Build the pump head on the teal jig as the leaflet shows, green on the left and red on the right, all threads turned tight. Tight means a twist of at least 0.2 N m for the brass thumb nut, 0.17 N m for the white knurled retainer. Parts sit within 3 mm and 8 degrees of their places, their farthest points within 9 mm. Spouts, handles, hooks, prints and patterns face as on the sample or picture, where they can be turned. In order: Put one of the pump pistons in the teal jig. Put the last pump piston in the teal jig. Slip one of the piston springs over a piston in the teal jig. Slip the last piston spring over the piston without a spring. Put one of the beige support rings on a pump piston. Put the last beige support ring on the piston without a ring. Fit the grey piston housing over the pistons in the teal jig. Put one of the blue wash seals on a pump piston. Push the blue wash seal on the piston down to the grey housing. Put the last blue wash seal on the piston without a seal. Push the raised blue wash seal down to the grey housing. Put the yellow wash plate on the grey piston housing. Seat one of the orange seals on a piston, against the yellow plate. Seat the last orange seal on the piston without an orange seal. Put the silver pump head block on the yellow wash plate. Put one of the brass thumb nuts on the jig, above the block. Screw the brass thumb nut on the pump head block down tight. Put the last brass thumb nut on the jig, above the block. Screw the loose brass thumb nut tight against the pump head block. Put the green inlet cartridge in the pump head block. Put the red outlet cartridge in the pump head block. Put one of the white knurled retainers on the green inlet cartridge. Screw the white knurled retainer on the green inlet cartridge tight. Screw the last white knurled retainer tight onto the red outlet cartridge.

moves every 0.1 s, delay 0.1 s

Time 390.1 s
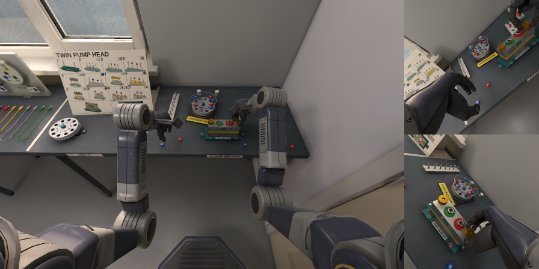C552 R540635374500600500468500595022t515528625i524563625m506565625r490540566l478539559e548623284 L466626350500600500487500401031t515476624i524430625m506430625r490460566l478461559e456630271 E500552

Rt501509498i499498499m500496499
Rt502522493i498493497m500490496r500500498l501500498
Rt502523493i498492497m500489497r500500497
Rt502524492i499490497m499489496l501500497
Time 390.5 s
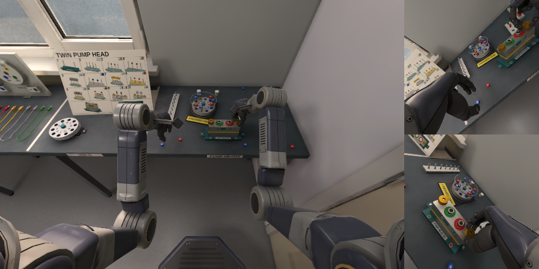C552 R539635374500600500468500595018t515530624i523562625m507564625r490540564l479539558e548623284 L466626350500600500487500401031t515476624i524430625m506430625r490460566l478461559e456630271 E500552

Rt502525491m499488495r500500497
Ri498490496r500500497l501500498
Rl500500498
Rr500500497l500500498
R500499499500501500500
R500499499500505500500r500501497l500501498
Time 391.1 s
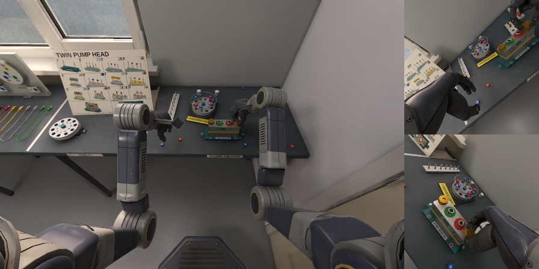C552 R539635374500600500468500595017t515530624i523561625m506563625r490540559l479540554e548623284 L466626350500600500487500401031t515476624i524430625m506430625r490460566l478461559e456630271 E500552

R500499499500509500500
R500499499501511500500
R500499500501512500500t504526490i498489497m500488495r500501499l500501498
R501499500500512500500t505529488i498488496m500486494
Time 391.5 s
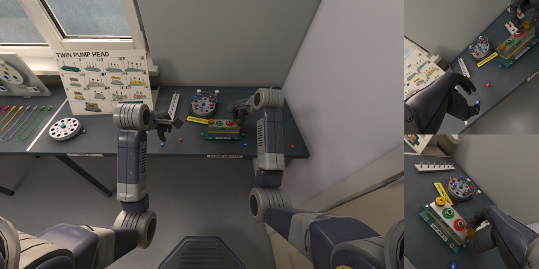C552 R539635374500600500481500598017t513530624i523561624m506564625r490541557l479541552e547624283 L466626350500600500487500401031t515476624i524430625m506430625r490460566l478461559e456630271 E500552

R501499500500512500500t507532486i498487495m499484493r499501499l500501499
R501499500500512500500t508534485i498486494m499483492r499501499
R502499500500512500500i498487495r499502499
R502498500500512500500t510534485m499482492
